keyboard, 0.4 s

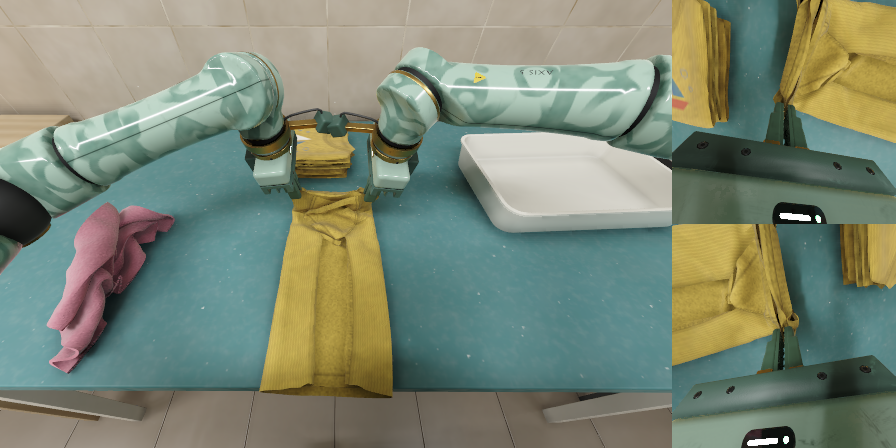R 64 332 367, -14 96 24, 1 -24 97, 4. L -77 329 373, 14 96 24, 1 24 -97, 4. Base. Head 0 49. Camera 417, 0 75 66, 100 0 0

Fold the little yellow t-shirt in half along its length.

R> r1 s2 x4 L> s3
